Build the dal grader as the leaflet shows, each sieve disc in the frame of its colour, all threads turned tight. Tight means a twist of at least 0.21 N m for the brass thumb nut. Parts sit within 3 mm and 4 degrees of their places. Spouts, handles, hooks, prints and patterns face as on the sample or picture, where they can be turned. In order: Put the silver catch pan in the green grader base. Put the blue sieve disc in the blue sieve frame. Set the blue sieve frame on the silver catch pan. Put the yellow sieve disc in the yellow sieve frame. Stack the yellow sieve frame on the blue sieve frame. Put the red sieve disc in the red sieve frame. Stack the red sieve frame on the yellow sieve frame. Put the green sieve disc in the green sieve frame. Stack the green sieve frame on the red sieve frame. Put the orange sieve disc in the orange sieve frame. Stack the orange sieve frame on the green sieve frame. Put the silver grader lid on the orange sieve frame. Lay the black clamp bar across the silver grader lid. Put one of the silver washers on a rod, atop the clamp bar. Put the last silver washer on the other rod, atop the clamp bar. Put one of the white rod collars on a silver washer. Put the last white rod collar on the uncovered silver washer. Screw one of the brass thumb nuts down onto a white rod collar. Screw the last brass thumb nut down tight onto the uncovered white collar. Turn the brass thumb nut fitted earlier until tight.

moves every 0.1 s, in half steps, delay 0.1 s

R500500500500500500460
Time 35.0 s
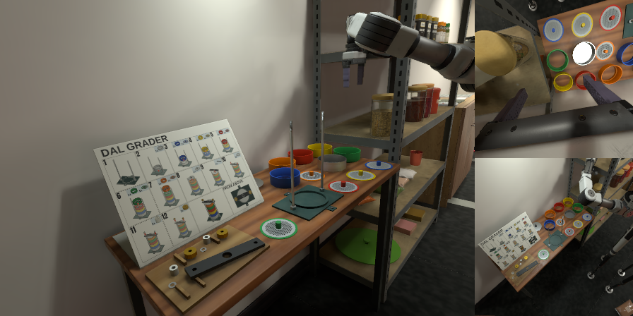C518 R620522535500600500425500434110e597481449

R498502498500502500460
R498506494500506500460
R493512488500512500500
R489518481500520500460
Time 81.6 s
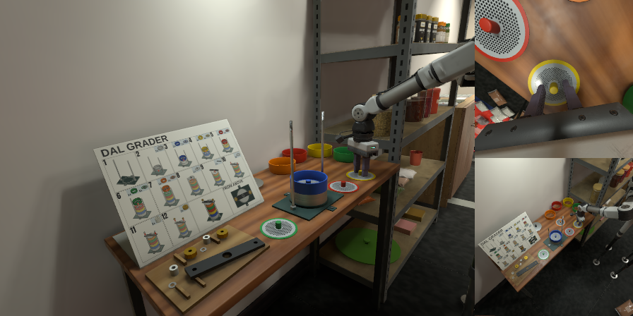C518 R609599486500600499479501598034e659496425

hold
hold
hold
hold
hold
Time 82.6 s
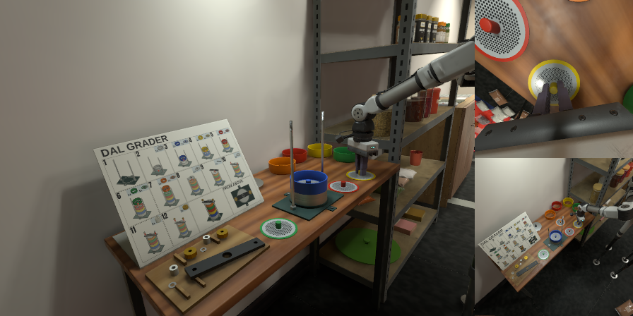C518 R609598486500600499479501598015e659495424

R499450508
R492444529
R486448557e474476528
R481460581e453482545
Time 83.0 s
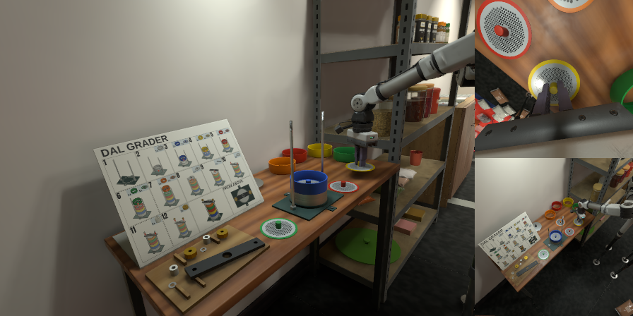C518 R608588490500600499479501598015e658489427

R478476594e441492554
R476486598502500500500e438502560
R476492598e440508562
R476496598e442512566
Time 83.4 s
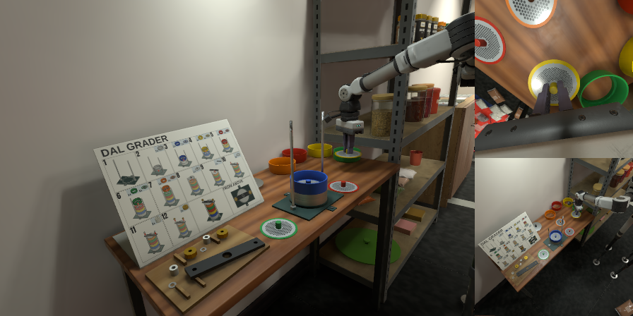C518 R604583510501600500479501598015e644489440

R476496598e444512570
R478496598e449512574
R478496598e453514575
R476498598e457516577
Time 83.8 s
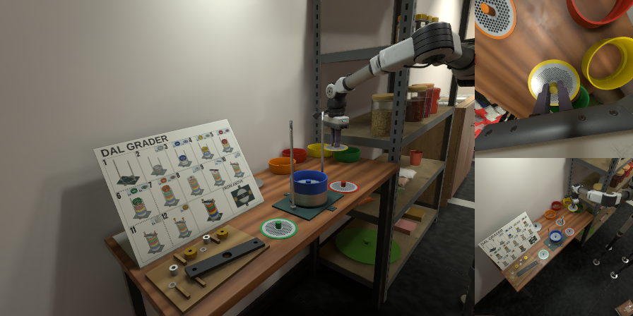C518 R599582531501600499479501598015e633492457

R476500596e461516581
R480504588e469518574
R483510573e476520564
R487516553e483520547
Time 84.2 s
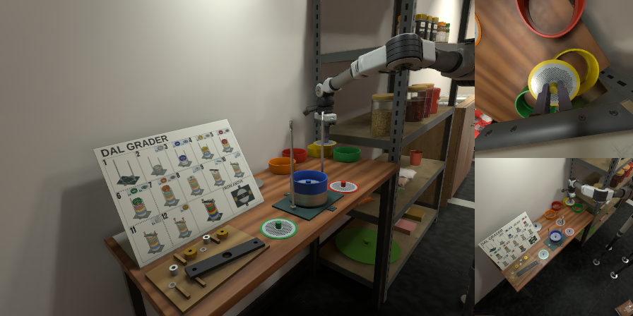C518 R594583551501600499479501598015e626496473

R492518531e490516529
R497514512e495508514
hold
R500502500
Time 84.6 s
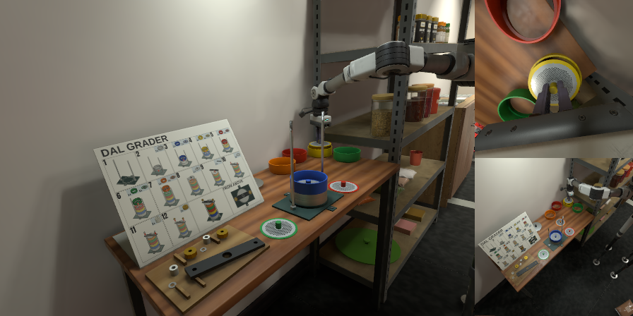C518 R593586557501600499479501598015e624498477

R500500500
hold
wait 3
R500502502
R498504502500500502500
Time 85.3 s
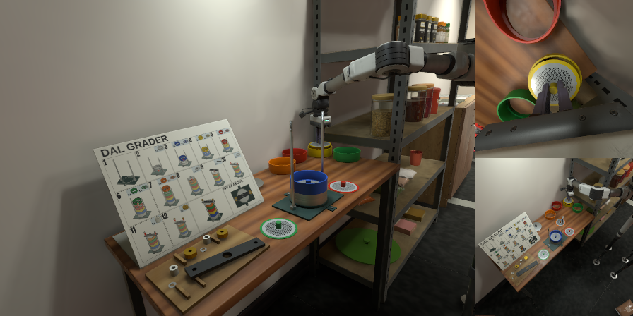C518 R593586557500600500479500598015e624499477

R498506502
R500508502498500502500
R500510502
R500512500
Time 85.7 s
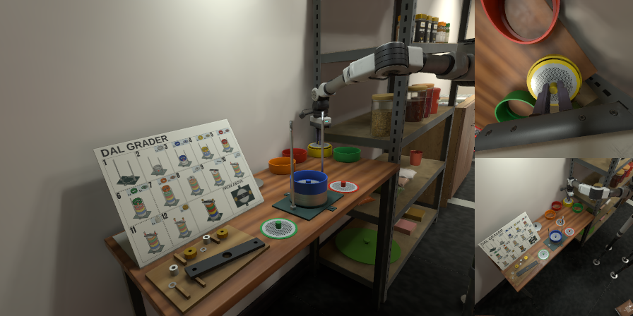C518 R593588558499600499479501598015e624499478

R500510498
R500510498
R500510500
R500510500
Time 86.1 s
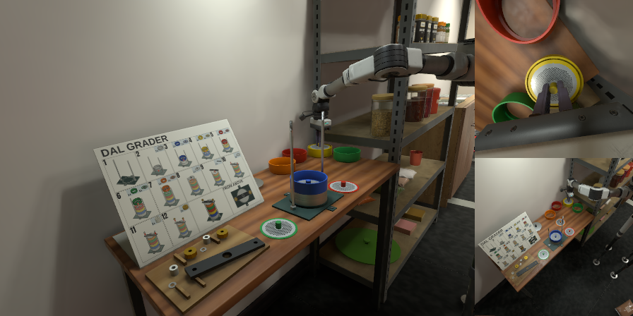C518 R593590557499600499479501598015e624501478

R500510500
R500512500
R500512500
R500510500
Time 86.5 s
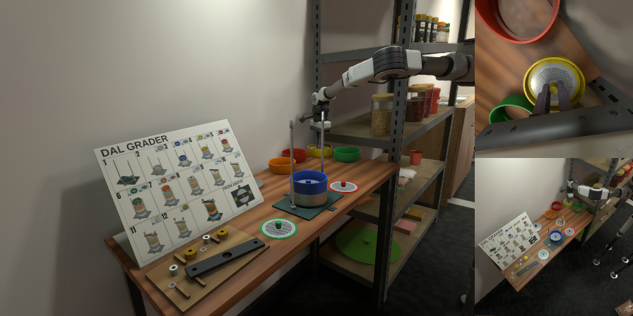C518 R593593557499600499479501598015e623502478

R500508500
R500510500
R500510500
R500510500
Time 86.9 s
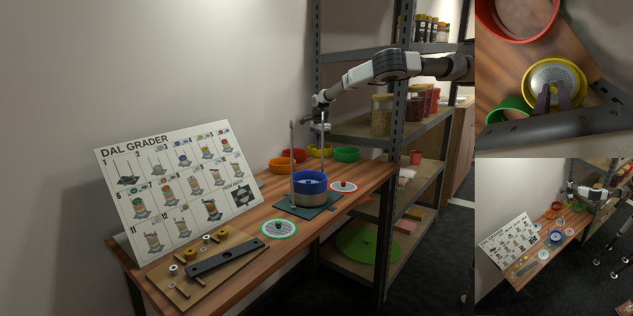C518 R593595557499600499479501598015e623504479

R500510500
R500510500e500498502
R500508500
hold
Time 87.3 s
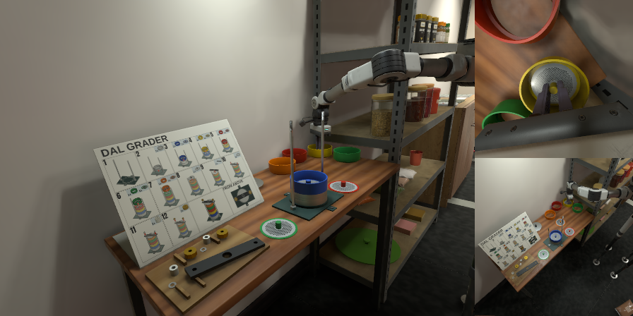C518 R593597557499600499479501598015e623504479

hold
hold
R500502500500500500510
R500502500500500500507
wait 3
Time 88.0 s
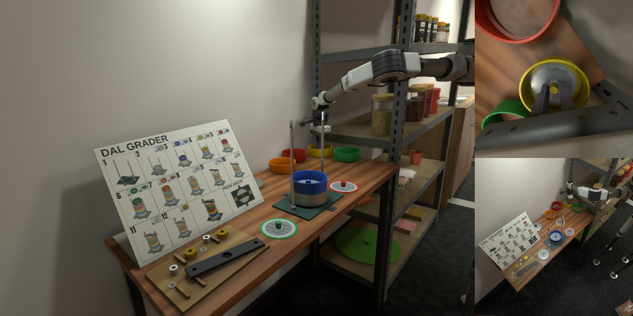C518 R593597557499600499479501598025e623504479

hold
R500494500
R500486500
R500470498
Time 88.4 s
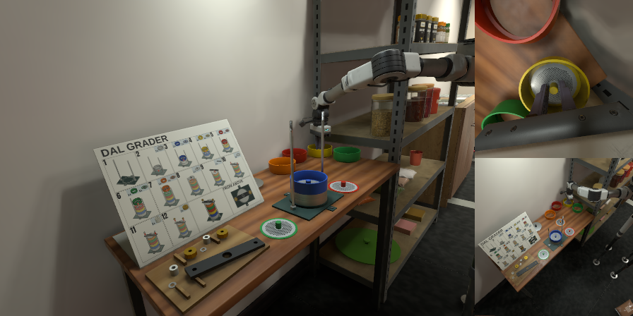C518 R593596557499600499479501598022e623504479

R502452496
R505450478
R512468445e519468449
R516492435502500498500e520478443
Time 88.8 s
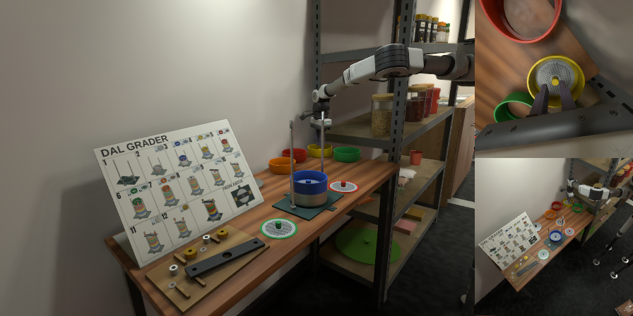C518 R594587554499600499479501598022e625498472

R513516449
R506534472
R501542488
R500538498
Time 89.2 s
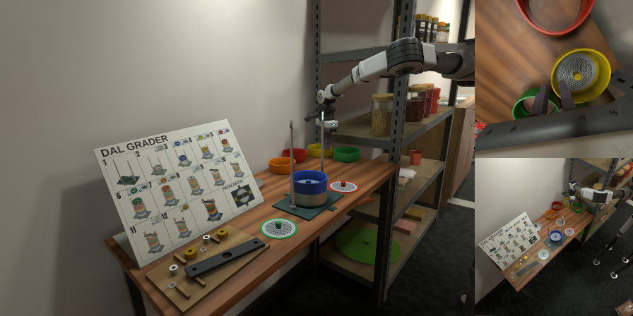C518 R596592544500600500479500598022e627500466

R500528500
R500518500
R500510500
hold
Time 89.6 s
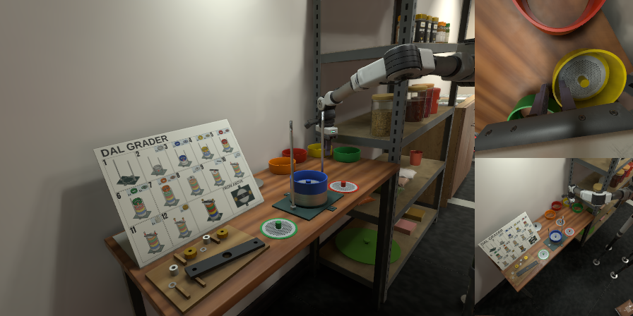C518 R596597544500600500479500598022e626503467

hold
hold
R500498500500500500478
hold
R500500500
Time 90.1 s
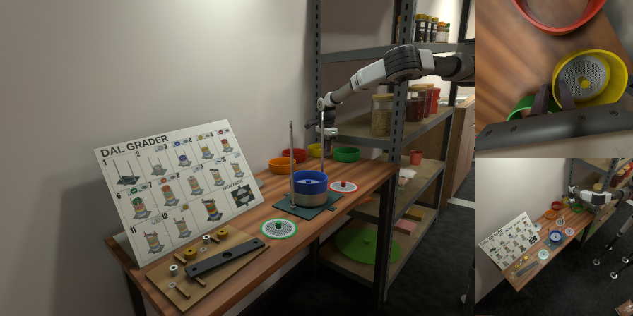C518 R596597544500600500479500598022e626503467

hold
hold
hold
hold
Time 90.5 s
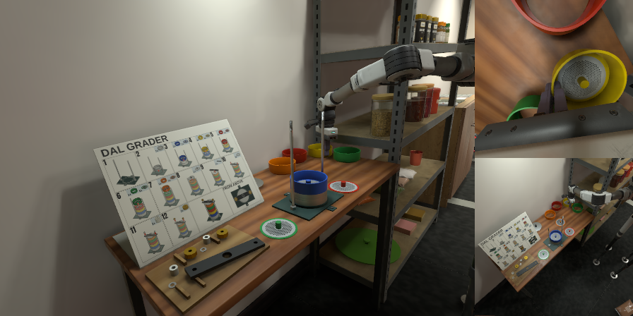C518 R596597544500600500479500598004e626503467

hold
R500494500
R500482500e502482502
R498460496
R493440488500498500500
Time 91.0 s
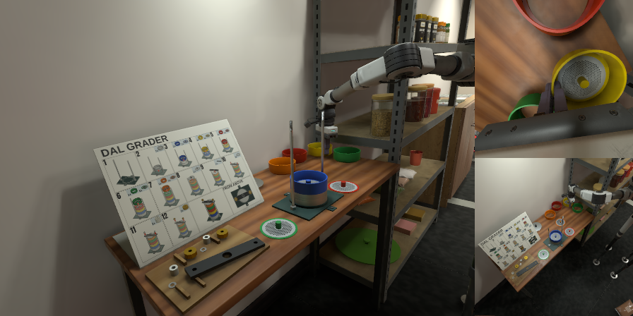C518 R596593544500600500479500598004e627499466

R480430467500494500500
R464432442500488500500e525464458
R453438427500484500500e529466454
R451444419500482500500e527474458
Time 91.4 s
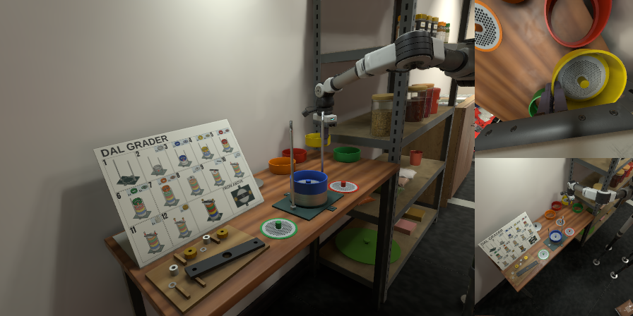C518 R589579533500600500471500596004e632492458

R451448419500482500500e527478460
R450448417500484500500e526482464
R448446417500484500500e524482470
R450448417500482500500e522484474
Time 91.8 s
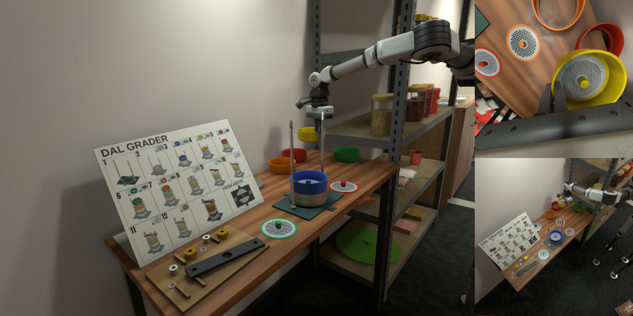C518 R577567515500600500459500591004e638488451

R452448417500482500500
R452446417500482500500e514506475
R454448415500482500500e511512477
R456448413500482500500e511500485
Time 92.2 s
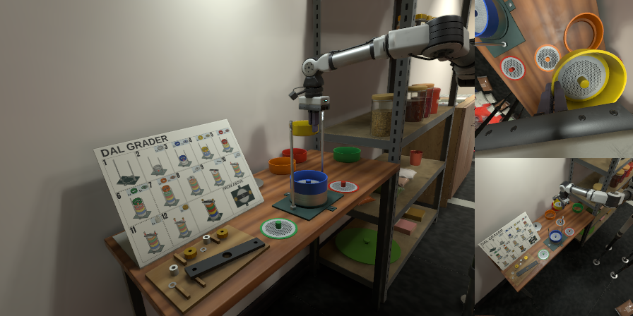C518 R567556497500600500447500585004e641488445

R458446415500484500500e510490493
R462446412500484500500e506488498
R464446412500482500500e506490500
R468446410498482502500e502490502
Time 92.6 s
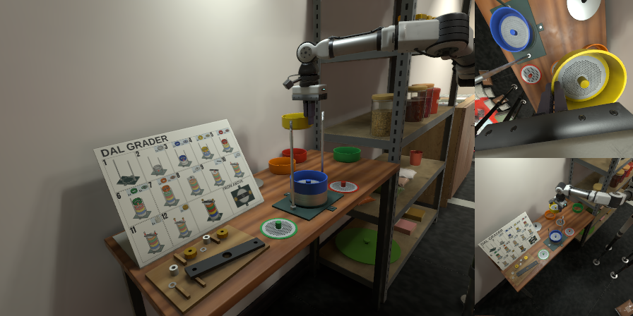C518 R558544478501600501437500577004e642486445

R472446410498482502500e502490504
R478446407500482500500e499492508
R486448407500484500500e498492506
R498450404500484500500e506492500
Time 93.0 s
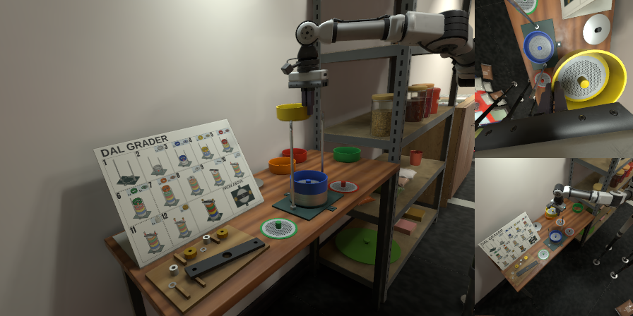C518 R553532458500600501427500568004e642484446

R514458403498484500500e513488489
R532472404498484500500e530488470
R533508424500488500500e535500458
R523560452500494500500e529520456
